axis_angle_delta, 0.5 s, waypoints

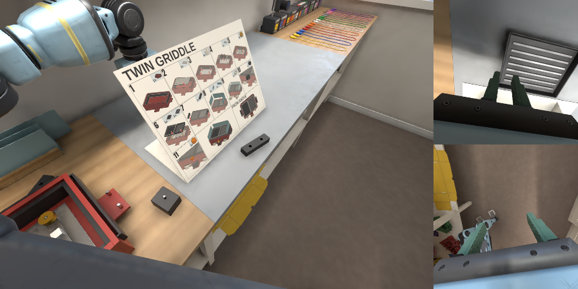R 282 -462 114, 1 0 -100, -26 -97 0, 80. L 645 316 96, 0 0 -100, 87 -50 0, 24. Base. Head 10 50. Camera 199 14 429, 63 11 -77, 17 -98 0

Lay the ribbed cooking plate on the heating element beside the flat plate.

right position: 0.0 0.0 0.0
left position: -0.4 0.8 -7.0; rotation: 0.51 0.84 0.18 1.9
base: 0.0 0.0 0.0
